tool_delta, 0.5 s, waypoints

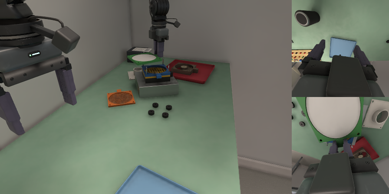R 57 268 889, 0 100 1, -44 -1 90, 21. L -186 185 281, 0 100 0, 53 0 85, 94. Base. Camera 453, -1 50 87, 100 2 0

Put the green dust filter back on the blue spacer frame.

R441483521500500533479 L500500500500500500500 B500500500
